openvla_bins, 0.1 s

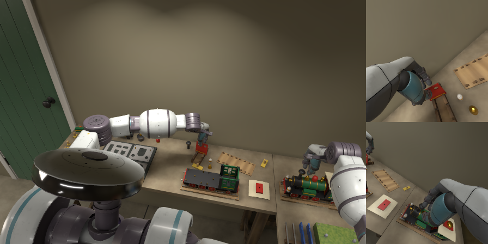R 551 203 1100, -1 77 64, 20 -63 75, 13, tips 22 41 153, 34 75 155, 9 74 154. L 108 114 1450, -2 77 63, -40 58 -71, 13, tips 21 -42 153, 34 -74 154, 9 -75 154. Base. Camera 1115, 1 -77 -64

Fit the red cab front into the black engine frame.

128 128 128 128 128 128 27 128 128 128 128 128 128 128 128 128 128 129 129 128 128 128 28 128 128 128 128 128 128 128 128 128 128 128 128
